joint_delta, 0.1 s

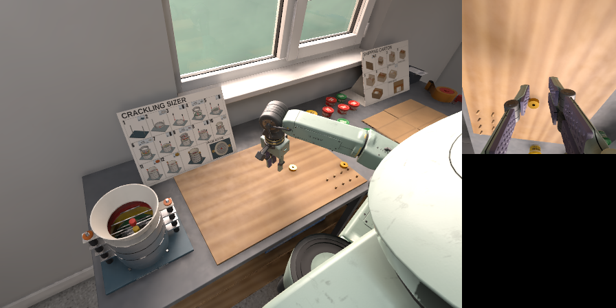R joints 83 103 -82 115 -88 96 -71, 635 -233 107, 5 -23 -97, 97 23 0, 29. Torso joints 603. Base. Camera 180 211 736, 64 -35 -69, -48 -88 0

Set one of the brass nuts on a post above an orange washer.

R537485476473450469396500 B500500500
